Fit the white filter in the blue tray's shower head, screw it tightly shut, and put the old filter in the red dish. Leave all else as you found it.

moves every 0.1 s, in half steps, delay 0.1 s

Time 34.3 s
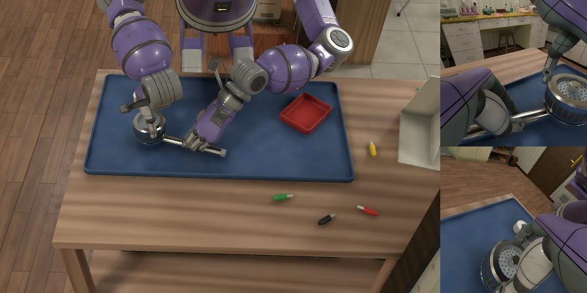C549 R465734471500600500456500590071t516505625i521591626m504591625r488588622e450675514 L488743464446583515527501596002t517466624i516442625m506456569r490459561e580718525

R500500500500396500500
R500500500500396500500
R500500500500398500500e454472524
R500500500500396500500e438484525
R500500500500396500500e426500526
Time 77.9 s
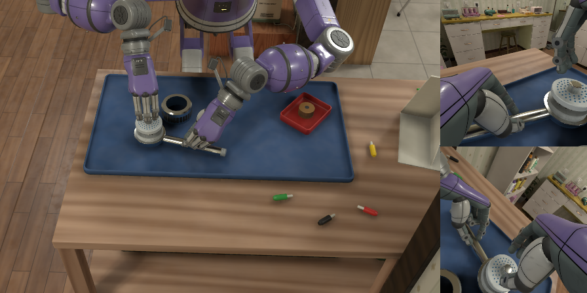C549 R466724473500600500522500403042t515518624i521574626m503575626r488574622e401690541 L488743465446583513526501597002t517466624i516442625m506456566r490458559e580719525

R521498529500494500500t500482500i500518500m500518500r500517500
R526504540500492500500t500484501i500517500m500518500r500519500e497494508
R530506548500490500500t500488500e495496507
R530508551501490498500t500494500i500507500e497496508
R532508549503488500500i500502500
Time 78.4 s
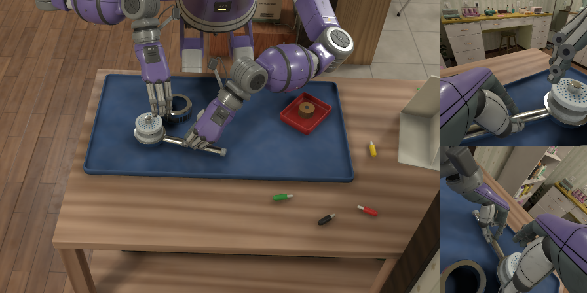C549 R473723483500600499529499404092t515493625i521600625m504600625r488600622e400689542 L488743465446583513526501597002t517466624i516442625m506456566r490458559e581719525

R528506544502490501500m500501500
R524506539500492500500
R518510527501494498500
R512516518501494498500
R507526507
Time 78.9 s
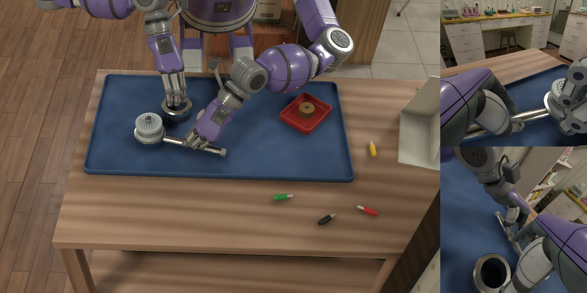C549 R479726494500600500537500407094t515492624i521601626m504601625r488601622e400689543 L488743465446583513526501597002t517466624i516442625m506456566r490458559e581719525

R502532501502498501500
R500530500502498501500
R501522498500498500500
R500512497
hold
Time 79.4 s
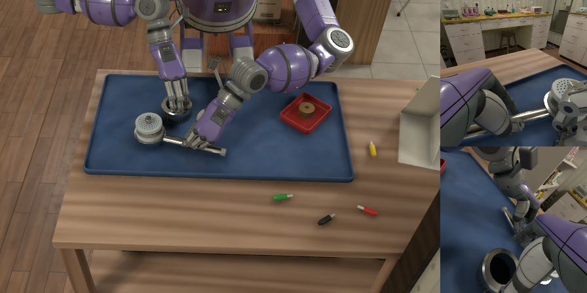C549 R480732494500600500539500408094t515492624i521601626m504601625r488601622e399692543 L488743465446583513526501597002t517466624i516442625m506456566r490458559e581719525

R498502499
hold
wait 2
R501514498
R502528497
R501536496
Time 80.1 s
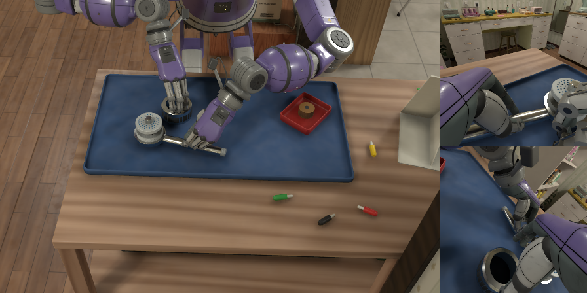C549 R480733494500600500539500408094t515492624i521601626m504601625r488601622e399693543 L488743465446583513526501597002t517466624i516442625m506456566r490458559e581719525

R500534497
R498528499
R501518498
R501510498
hold
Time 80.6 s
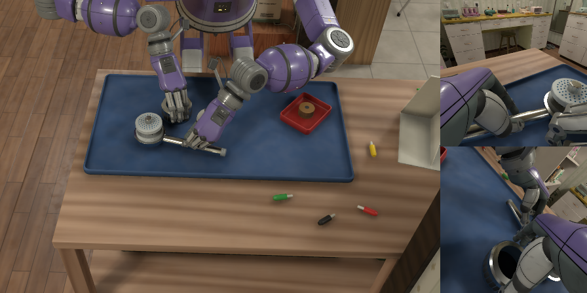C549 R480741494500600500539500408094t515492624i521601626m504601625r488601622e399696543 L488743465446583513526501597002t517466624i516442625m506456566r490458559e581719525

hold
Rt500503500i500497500m500498500r500498500
Rt500509500i500492500m500492500r500492500
Rt500512500i500489500m500488500r500489500
Rt500511500i500489500m500488500r500489500 Lt497492498r500501501
Rt500504500i500498500m500499500r500495500
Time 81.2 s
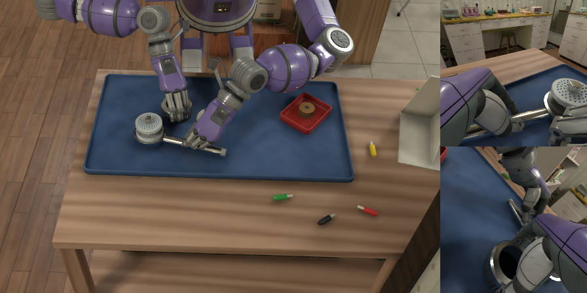C549 R480741494500600500539500408075t515502624i521592626m504592625r488592622e399696543 L488743465446583513526501597002t517466624i516442625m506456566r490458559e581719525

Rt500516501i499493501m500498500r500498500
Rt501530498i499486500m500495499
Rt502535496i499480499m500490499
R498500499
R498492499500498500500t502533495i499477499m501487499r500497500
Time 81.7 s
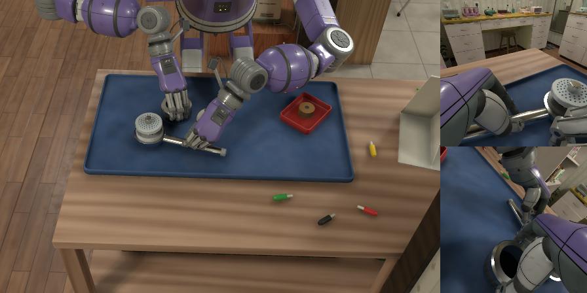C549 R480741494500600500539500408071t515506625i521592625m504592625r488589622e399696543 L488743465446583513526501597002t516466625i516442625m506456566r490459560e581719525

R501480498 Lr500500499
R501464498500498500500
R500450497500496500500
R498434496500494500500e500470503 Lr500499500e499504502
R497426493500492500500e503466502
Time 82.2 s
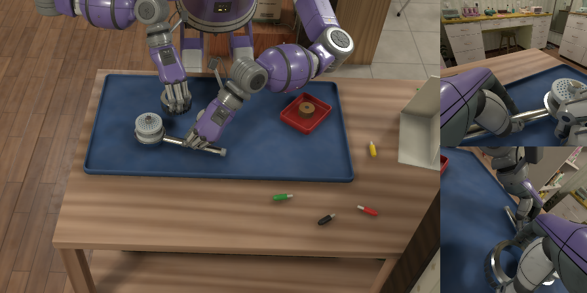C549 R480732494500600500541500409071t516506625i521592625m504592625r488587622e399693543 L488743465446583513526501597002t516466625i516442625m506456566r490459559e581719525

R488436482500490500500
R477456467502490501500
R462472446501488498500
R453488431501484498500
R450496428500482500500 Lm500500499r500500499
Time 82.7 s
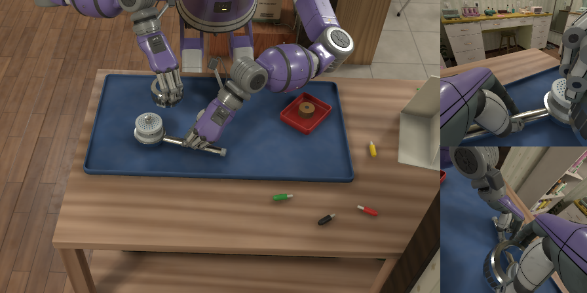C549 R474719486500600500550500414071t516506625i521592625m504592625r488587622e399689544 L488743465446583513526501597002t516466625i516442625m506456566r490458559e581719525

R456498435499484502500
R467498450499488502500
R475500466500492500500
R487500481
hold
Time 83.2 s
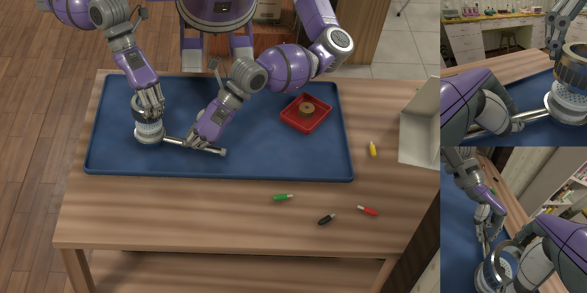C549 R464718472500600501560500420071t516506625i521592625m504592625r488587622e400690543 L488743465446583513526501597002t516466625i516442625m506456566r490458558e581719525

hold
hold
hold
R501514498
R501528498
R501538498
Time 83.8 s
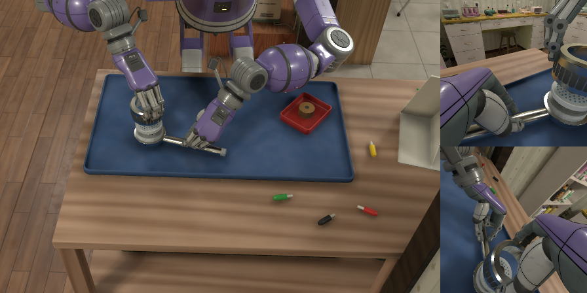C549 R464720472500600500560500420071t516506625i521592625m504592625r488587622e400691543 L488743465446583513526501597002t516466625i516442625m506456566r490458558e581719525

R500540497
R500542497
R498540499e497504505
R498532499
R501524498
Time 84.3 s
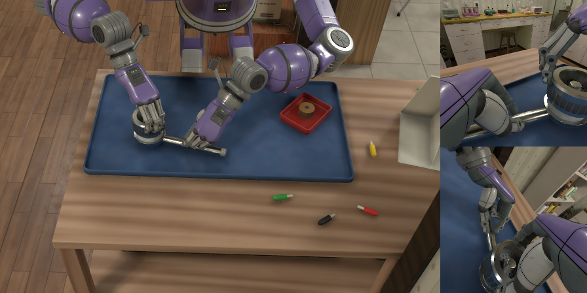C549 R464730472500600500560500420071t516506625i521592625m504592625r488587622e399694544 L488743465446583513526501597002t516466625i516442625m506456566r490458558e581718525

R501520498
R500512497
Rt501533495i500477499r500495500
R500506500500500500500
hold
hold
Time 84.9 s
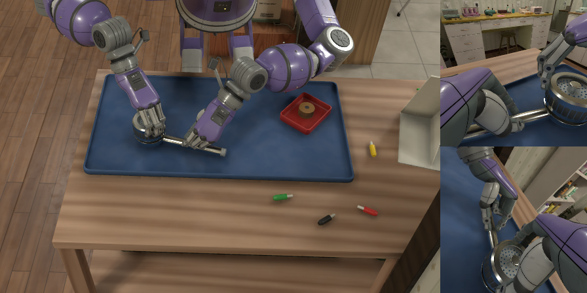C549 R464733472500600500560500420071t515506625i522591625m504592625r488585622e398694544 L488743465446583513526501597002t516466625i516442625m506456565r490458558e580718525

R500506500502540501500t501532496i499478499r500498500
R501506498502580501500
R501506498500598500500
R501506498500604500500
R501506498500608500500e551486441
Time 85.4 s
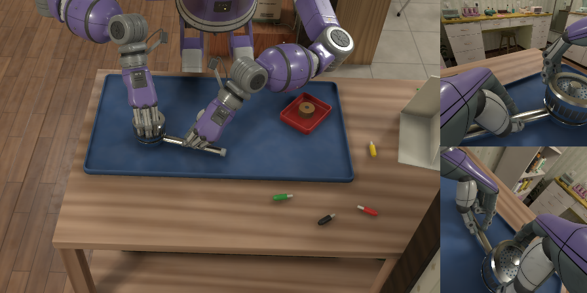C549 R465733472500600500518500402071t515506625i522591625m504592625r487585622e400694541 L488743465446583513526501597002t516466625i516442625m506456565r490458558e580718525

R500506497500608500500t502531496i499479499m500488499r500497499
R500506497500606500500
R501506498502608501500e581466437
R501506498502608501500t501531496m500489499r501500500e584440449 Le500504500
R500506497502608501500t501530496i498480499e588430459
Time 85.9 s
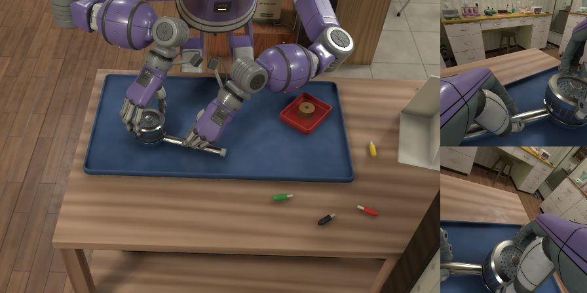C549 R465733472501600500428501431071t515505625i522591625m504591625r487585621e417689526 L488743465446583513526501597002t516466625i516442625m506456565r490458558e581718525

R500506497502606501500e588434469
R498506499502608501500t502529497r500498500e589442474
R498506499502608501500e586452482
R498504499502608501500t501528498i499482500m500490500e571482482
R500504497500610500500t500528497r500500501
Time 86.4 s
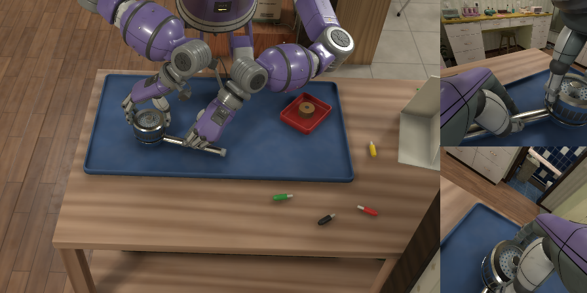C549 R465734471500600500402500521071t516505625i521591625m504591625r488585621e439672518 L488743465446583513526501597002t516466625i516442625m506456565r490458558e581718525

R498504499500610500500e541518483
R498504499503608500500t501531496i499480499r500499500e540510489
R498504499500606500500r500497499e523510492
R498504499500606500500m501489499
R498504499501602498500r501500500
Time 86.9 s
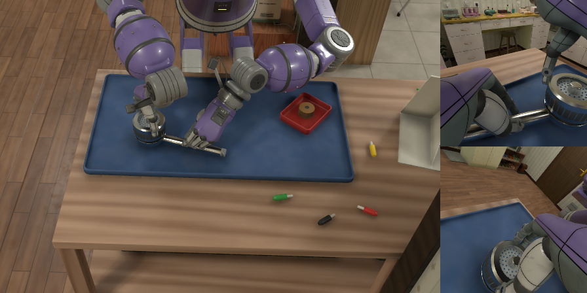C549 R464734471500600500466500594071t516505625i521591625m504591625r487585622e449675514 L488743465446583513526501597002t516466625i516442625m506456565r490458558e581718525

R500504497501572498500
R500504497500530500500
R500504497500506500500t501529497i499481500m500490499r500498500
hold
Rt501524498i499484500m500492499
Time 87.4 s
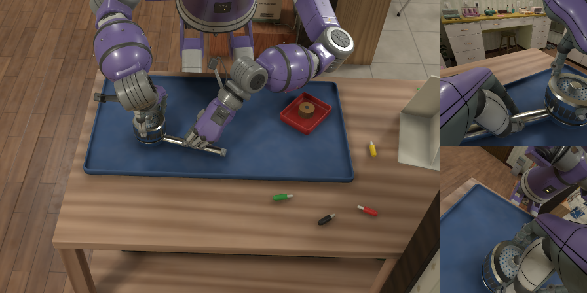C549 R464734471500600500516500599071t515505624i521591625m504591625r488585622e445678514 L488743465446583513526501597002t516466625i516442625m506456565r490458558e581719525

Rt500510500i500493500m500496500r500499500
R500502497t500499500i500500499m501500500r500501500
R501500498t500499500i500501500m500501500r500502500
R501500498500498500500t500499500i500502500m500502500r500503500
R501500498500492500500t500499500i500502500m500502500r500503500
R501500498500484500500t500496500i500504500m500504500r500505500
R501500498500454500500t500488499i500509500m500509500r500512500e522490496
R501500498500420500500t500488499i499505501m500509500r500512500
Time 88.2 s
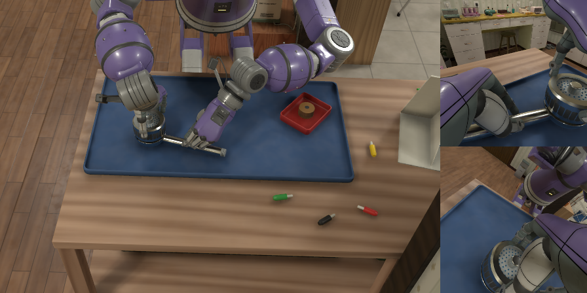C549 R464733471500600500506500600081t515500624i522596625m504595625r488590622e447677514 L488743465446583513526501597002t516466625i516442625m506456565r490458558e581718525

R503500500500400500500t500493499i499504500m500505500r500510500e526468501
R501502498502396501500t500499500
R501500498502396501500
R501500498500398500500i500501500
R500500500500396500500
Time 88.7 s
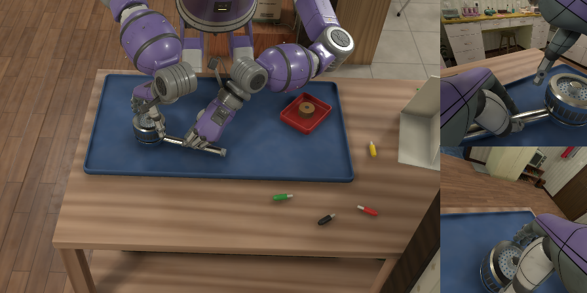C549 R465733471500600500431500572096t515491624i521602625m504602625r488602622e450670516 L488743465446583513526501597002t516466625i516442625m506456565r490458558e581718525

R500502500500398500500
R500502500500396500500e434492524
R500502500501396498500e421512522
R498502499501396498500e412522528
R500500500500398500500e408532533
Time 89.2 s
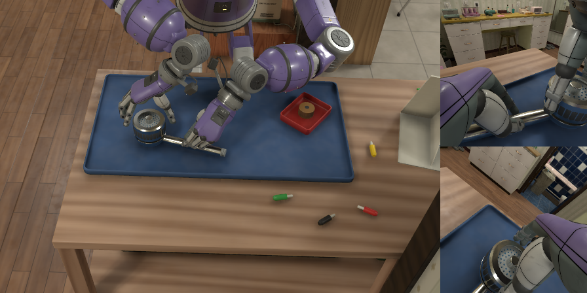C549 R465734472500600500401500484096t515491624i521603625m504602625r488602622e435665522 L488743465446583513526501597002t516466625i516442625m506456565r490458558e581718525

R500502500500398500500e405546538
R498502499500396500500e405556545
R497502498500396500500
R497502498500396500500
R498502499501396498500
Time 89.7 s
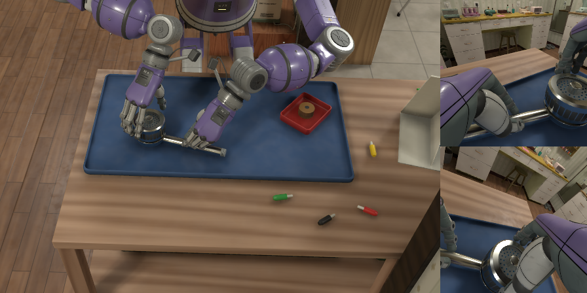C549 R465733472499600500457500410096t515491624i521602625m504602625r488602622e411676533 L488743465446583513526501597002t516466625i516442625m506456565r490458558e581718525

R497502498501396498500
R497502498501400498500
R498502496501408498500
R499502494500430497500
R499502494500464497500
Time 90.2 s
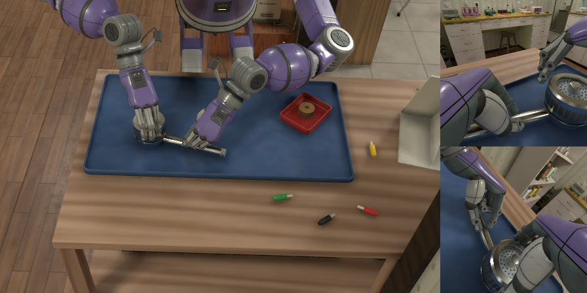C549 R464733472499600500546501411096t515491624i521602625m504602625r488602622e399685545 L488743465446583513526501597002t516466625i516442625m506456565r490458558e581718525

hold
hold
hold
R500502500500500500500
Rt500505501i500497500m500497500r500498500
R500502500500502500500t500511501i500491500m500491500r500493500
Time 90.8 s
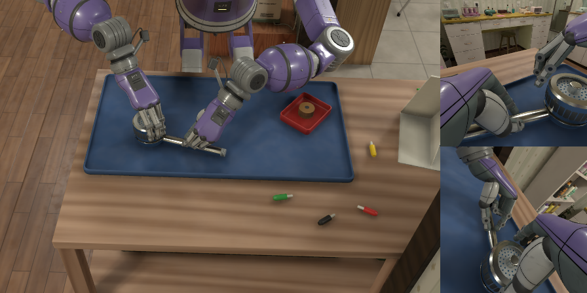C549 R464733472500600500560500420096t515491624i521602625m504602625r488602622e398686545 L488743465446583513526501597002t516466625i516442625m506456565r490458558e581718525

R500504500502504501500t500514500i500488500m500488500r500489500
R500504500502506501500t500511500i500489500m500488500r500489500
Rt500501500i500499500m500501500r500495500
R500502500500506500500t500510501i500495501m500499500
R498502499500514500500t501525500i500487501m500495500
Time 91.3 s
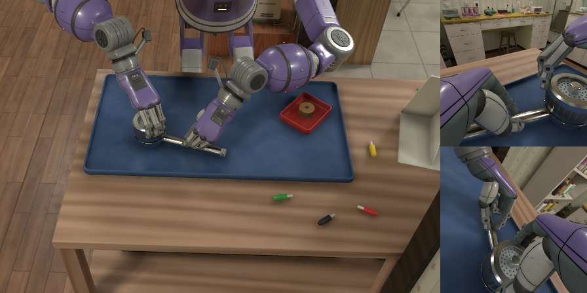C549 R465734472500600500557500418074t515503624i521592625m504592625r488590622e399686545 L488743465446583513526501597002t516466625i516442625m506456565r490458558e581718525

R498502499500544500500t502532498i499481501m500491500
R501502498502574501500m500490499
R502504497500592500500t501531495i499477499m500486499r500496500
R501504496500600500500
R500504497501606498500
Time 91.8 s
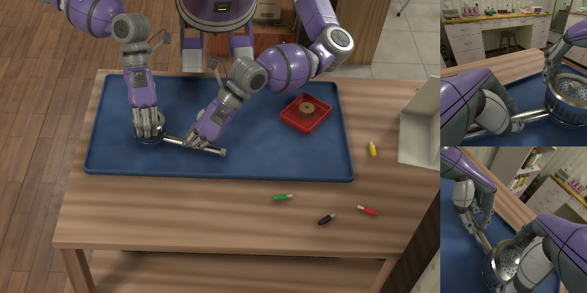C549 R465734472500600500513500401071t516507625i521593626m504593625r488590622e401683542 L488743465446583513526501597002t516466625i516442625m506456565r490458558e581718525

R500504497500606500500m500488499
R500502497500604500500e574472440
R500502497502604501500
R498502499502604501500e583480448
R498504499502604501500e582472460
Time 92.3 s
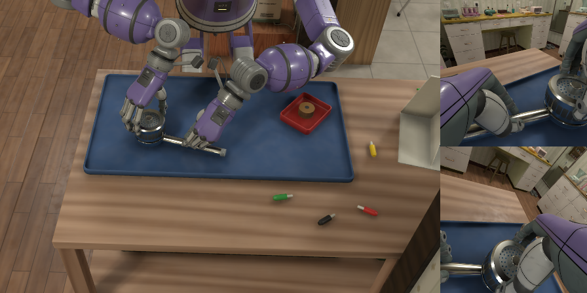C549 R465734472500600500426500433071t516506625i522591626m504592625r488587622e419678527 L488743465446583513526501597002t516466625i516442625m506456565r490458558e581718525

R498504499500604500500e583466468
R500502497500606500500e577478474
R500502497500602500500e571490476
R498502496500602500500
R500502497500604500500e545520481
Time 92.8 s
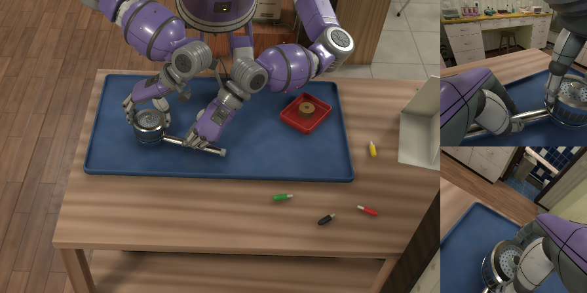C549 R465734471500600500403500523071t516506625i522591626m504592625r488587622e440672518 L488743465446583513526501597002t516466625i516442625m506456565r490458558e581718525

R500504497501604498500e542514486
R500504497500604500500e535508493
R500502497498604499500e520510492
R500502497498602499500
R500502497500602500500
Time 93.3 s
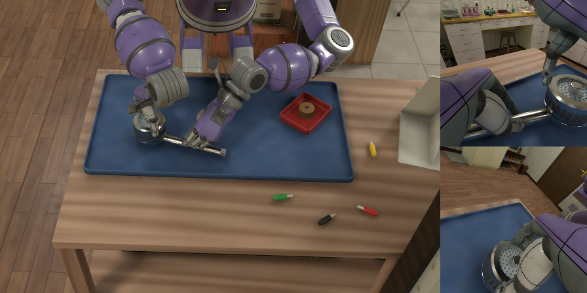C549 R464734471500600500464500593071t516506625i522591626m504592625r488587622e450675514 L488743465446583513526501597002t516466625i516442625m506456565r490458558e581718525

R501502496501574498500
R501502496501532498500
R502502497
hold
Rt500529497i498481500m501490500 L500518500
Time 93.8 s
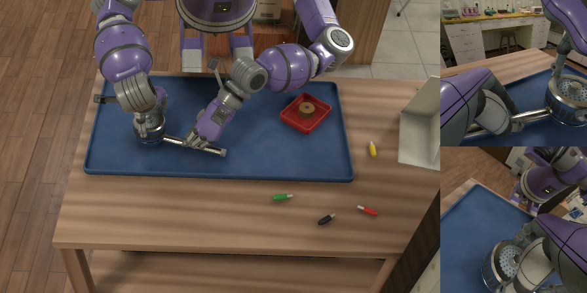C549 R464734471500600501516499599071t516506625i522591625m504592625r488587622e446679514 L488743465446583513526501597002t516466625i516442625m506456565r490458558e581718525

Rt500513500i499492501m500495500
R502500497t500499500i500501500m499500500
Rm500501500r500501500
R501502498498496499500t499498500i500501500m500502500r500502500
R500502497498492499500t499498500i500501500m500502500r500504500
R500500497500486500500t499497500i500503500m500504500r500505500
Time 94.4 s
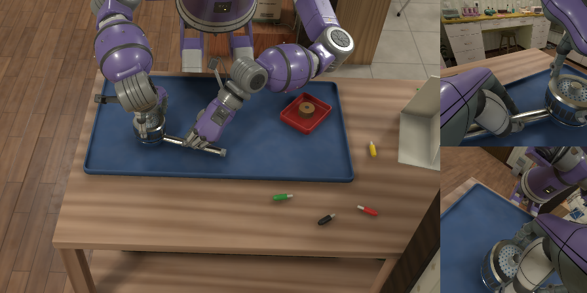C549 R464734471500600500515500599076t517503625i522594625m504594625r488588622e446679514 L488743465446583513526501597002t516466625i516442625m506456565r490458558e581718525

R501502498499458502500t499490500i499506501m500509500r500512500
R501502498499422502500t499489499i499510499r500512500e530478499
R501500498500402500500i499506500m500504500
R500500500502396501500i500501500r500504499
R500502500502396501500t500499500
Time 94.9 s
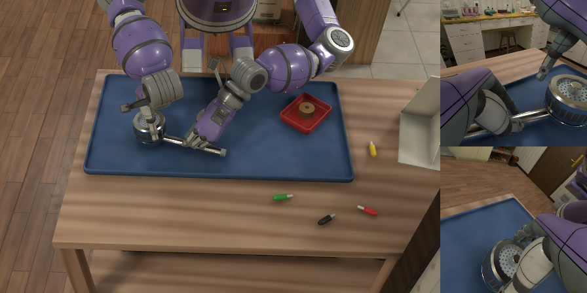C549 R465734471500600500456501590096t515492624i521604625m504603625r488602622e450675514 L488743465446583513526501597002t516466625i516442625m506456565r490458558e581718525

R501500498500398500500e483456520
R501500498500396500500
R500502500500398500500e451474524
R498502499500400500500e437490524
R498500499500398500500e426502526
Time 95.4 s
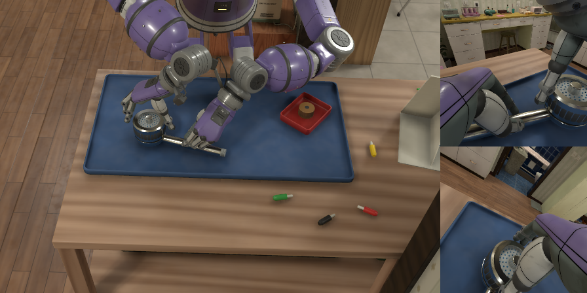C549 R465734471500600500401500515096t515491624i521602625m504602625r488603621e444665519 L488743465446583513526501597002t516466625i516442625m506456565r490458558e581718525

R500502500500396500500e414518528
R500502500501396498500e404536533
R500502500501398498500e403550537
R498502499500398500500
R498502499500398500500e413544554
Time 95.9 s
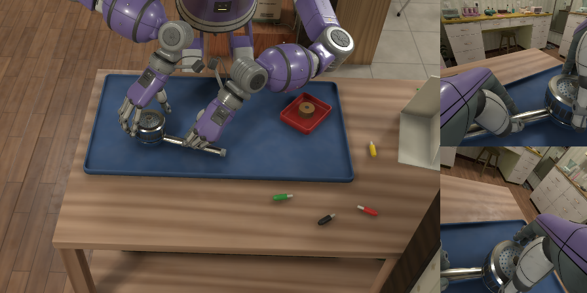C549 R465734472500600500439501421096t515491624i521602625m504602625r488603621e416674530 L488743465446583513526501597002t516466625i516442625m506456565r490458558e581718525

R498500499500396500500 Li501505498m500500499r500500499
R497502498500398500500
R497502498500396500500
R497504498501402498500 Lt497492497
R495504497501406498500 Lm500500501r500500502
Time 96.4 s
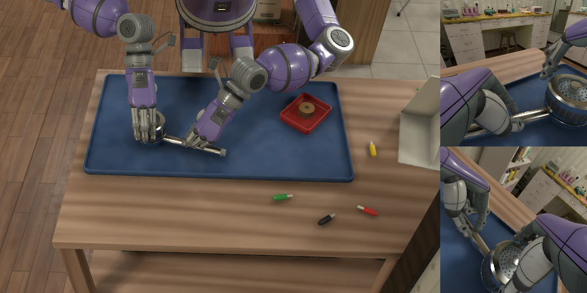C549 R465734472499600500521500402096t515491624i521602625m504602625r488603621e402682542 L488743465446583513526501597002t516465625i517441625m506456565r490458557e581718525

R498502496500426497500 Lm500500502r500501502
R501500496500462497500 Lm500500503r500501503
Lm500500503
R500502497 Lr500500502
Lm500500502
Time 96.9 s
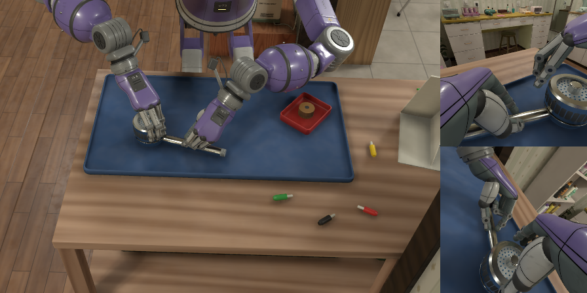C549 R464734471500600500560500420096t515491624i521602625m504602625r488603621e399686545 L488743465446583513526501597002t516465624i517441625m506456568r490459561e581718525

R500504500t500505500i500497500m500495500r500494500
R500504503502504501500t500511500i500491500m500490500r500489500 Lr500500501
R500504503t500512500i500489500m500488500r500487500
R502502501500504500500t500511500i500490500m500489500r500494500
R500502500500506500500t500503500i500499500m500499500r500496500
R498502499500508500500t501514501i499494501m500497500
